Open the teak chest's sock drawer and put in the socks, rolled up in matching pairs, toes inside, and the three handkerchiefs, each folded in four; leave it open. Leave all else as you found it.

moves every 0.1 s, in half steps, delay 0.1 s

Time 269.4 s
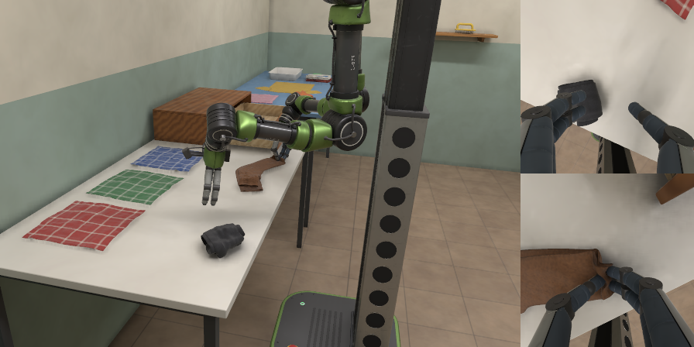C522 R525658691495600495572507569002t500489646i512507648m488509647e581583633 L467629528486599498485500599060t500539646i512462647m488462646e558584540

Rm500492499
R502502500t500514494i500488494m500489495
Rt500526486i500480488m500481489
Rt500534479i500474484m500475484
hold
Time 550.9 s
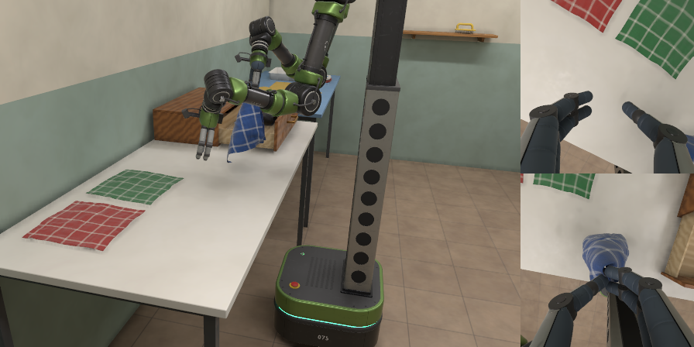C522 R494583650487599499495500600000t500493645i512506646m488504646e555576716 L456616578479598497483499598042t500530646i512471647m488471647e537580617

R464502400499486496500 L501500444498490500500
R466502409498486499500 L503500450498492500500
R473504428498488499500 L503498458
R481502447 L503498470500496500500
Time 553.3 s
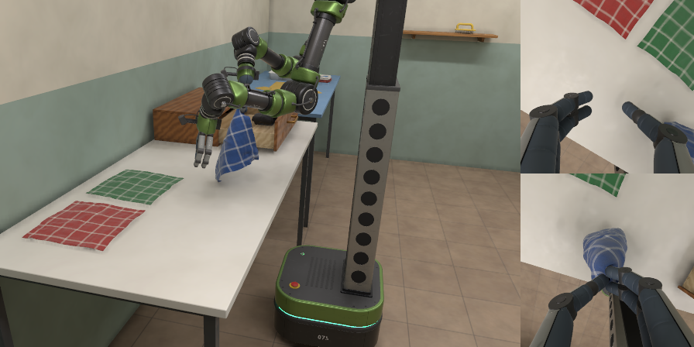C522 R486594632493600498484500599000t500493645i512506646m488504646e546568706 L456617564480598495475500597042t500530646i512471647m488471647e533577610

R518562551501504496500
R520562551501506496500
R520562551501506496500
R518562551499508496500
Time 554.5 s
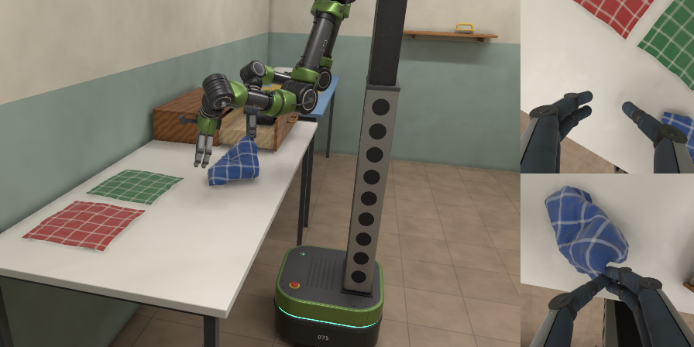C522 R495625657500600499495501600000t500493645i512506646m488504646e563580727 L456617564480598495475500597042t500530646i512471647m488471647e533577610

R522554559500512500500
R522554559500514500500
R520554559500514500500
R520554559500514500500
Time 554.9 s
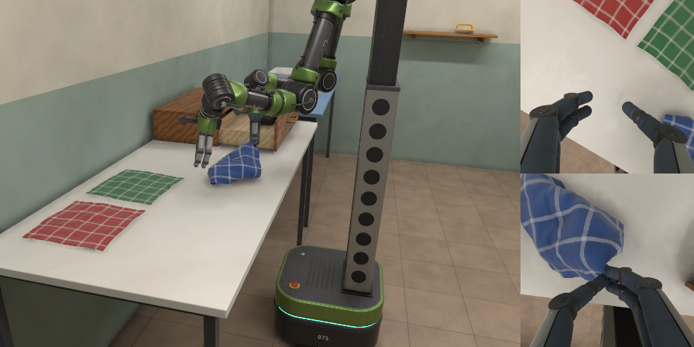C522 R498634667500600499501501600000t500493645i512506646m488504646e570582733 L456617564480598495475500597042t500530646i512471647m488471647e533577610

R522554561500514500500
R522552561500516500500
R522552561500516502500
R520552561502516501500
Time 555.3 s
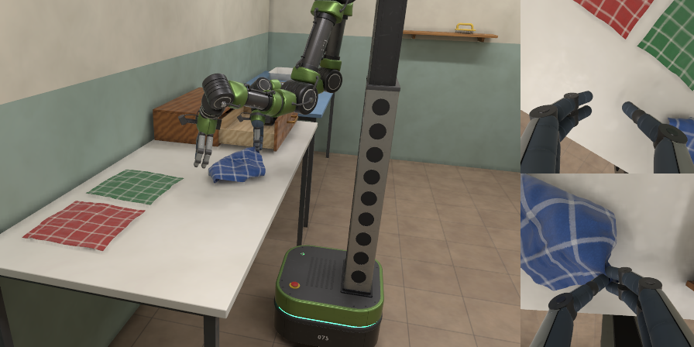C522 R501644677501600499510501600000t500493645i512506646m488504646e577584738 L456617564480598495475500597042t500530646i512471647m488471647e533577609

R521550557502516500500
R518544551500516500500
R516534541500514500500
R512526532500510502500
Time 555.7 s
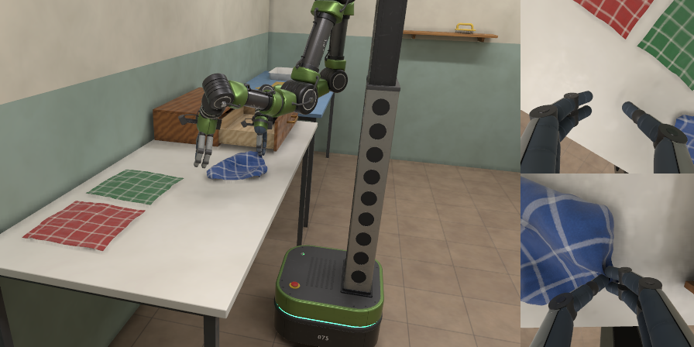C522 R504652686500600499519500598000t500493645i512506646m488504646e584584742 L456617564480598495475500597042t500530646i512471647m488471647e533577609

R509514521500506502500
R505508511
R503502505500502500500
hold
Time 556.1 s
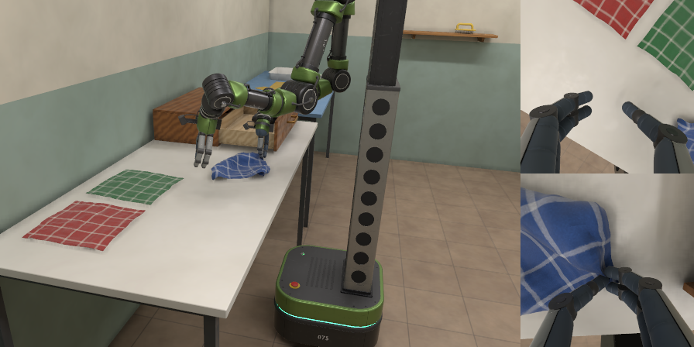C522 R506656690500600499523501597000t500493645i512506646m488504646e587584744 L456617564480598495475500597042t500530646i512471647m488471647e533577609

hold
hold
R500498502 B499501500
R497498505 B497502500
R492498510 B495503500
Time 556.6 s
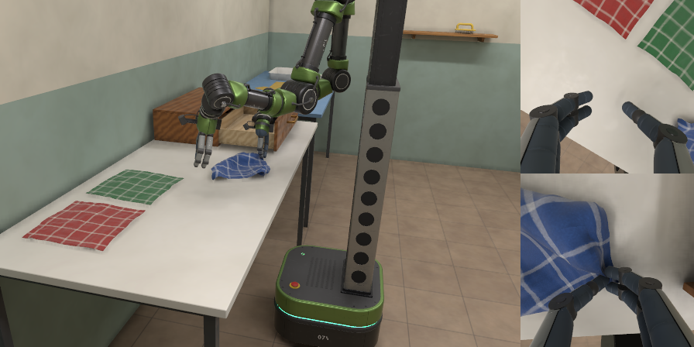C522 R506656690500600500524500597000t500493645i512506646m488504646e587584743 L456617564480598495475500597042t500530646i512471647m488471647e533577609

R489498513 B493505499
R488500517 B491506499
R484500520 B489507499
R481500525 B488507500
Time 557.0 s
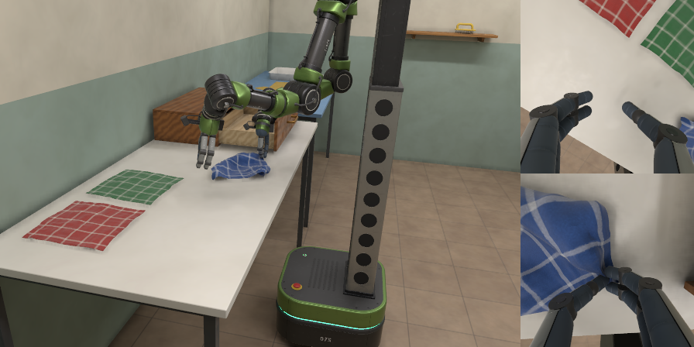C522 R506656690500600499524500597000t500493645i512506646m488504646e588584740 L459617561480598495476500597042t500530646i512471647m488471647e535577607

R478498528500498500500 B488508499
R476498528 B488509499
R474498529 B487509499
R474500529 B487509499
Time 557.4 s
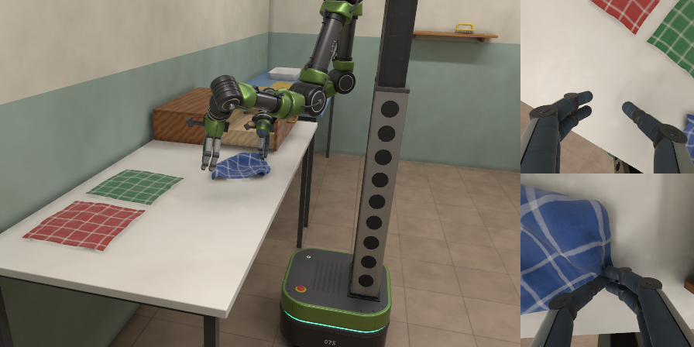C522 R506656690500600499524501597000t500493645i512506646m488504646e591584735 L463617557480598495476500597042t500530646i512471647m488471647e539577603

R477500526 B487508499
R479498526 B488508499
R481498523 B489507500
R483498523 B491506500
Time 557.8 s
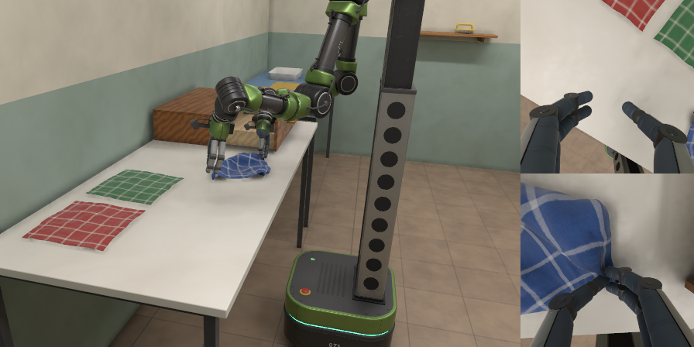C522 R507656690500600500524500597000t500493645i512506646m488504646e592584730 L467617553480598495476500597042t500530646i512471647m488471647e543577598

R486500518 B493505499
R489500515 B495504499
R492500510 B496503500
hold
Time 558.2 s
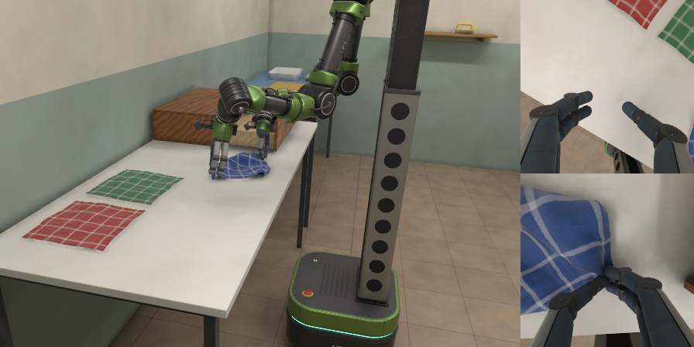C522 R506656690500600500524500597000t500493645i512506646m488504646e593584727 L469617551480598495476500597042t500530646i512471647m488471647e546577595

hold
hold
hold
hold
